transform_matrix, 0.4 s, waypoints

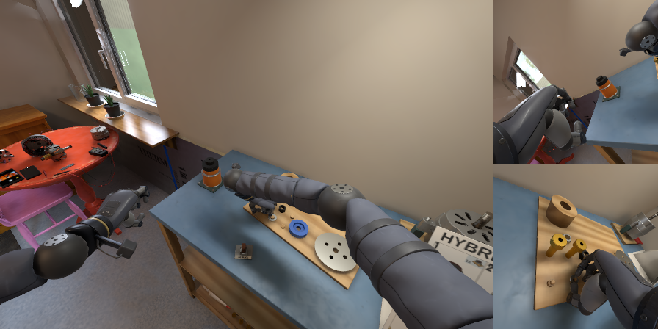R 619 -121 17, 0 0 -100, 9 -100 0, 6, tips 18 31 106, 18 61 108, 6 44 70, -10 40 62, -21 39 57. L 539 243 177, 56 -12 -82, -80 18 -57, 16, tips 17 -25 106, 17 -68 108, 6 -44 74, -10 -40 66, -22 -39 60. Base. Camera 136 -9 618, 79 -8 -60, -10 -99 0
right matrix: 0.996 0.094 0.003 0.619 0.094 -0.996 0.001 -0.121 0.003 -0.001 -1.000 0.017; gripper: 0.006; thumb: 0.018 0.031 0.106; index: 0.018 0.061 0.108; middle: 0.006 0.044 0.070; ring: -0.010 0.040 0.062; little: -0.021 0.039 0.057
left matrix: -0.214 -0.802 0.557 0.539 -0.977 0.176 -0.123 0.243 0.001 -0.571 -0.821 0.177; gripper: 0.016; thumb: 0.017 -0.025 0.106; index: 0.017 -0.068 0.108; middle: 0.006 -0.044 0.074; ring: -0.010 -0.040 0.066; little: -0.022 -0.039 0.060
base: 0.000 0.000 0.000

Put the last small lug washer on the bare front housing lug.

right matrix: 0.995 0.103 0.002 0.619 0.103 -0.995 0.001 -0.124 0.003 0.000 -1.000 0.031; gripper: 0.000; thumb: 0.018 0.033 0.105; index: 0.019 0.057 0.106; middle: 0.006 0.044 0.066; ring: -0.010 0.040 0.058; little: -0.021 0.040 0.053
left matrix: -0.214 -0.802 0.557 0.539 -0.977 0.176 -0.123 0.243 0.001 -0.570 -0.821 0.177; thumb: 0.017 -0.025 0.107; middle: 0.006 -0.044 0.073; little: -0.021 -0.039 0.060
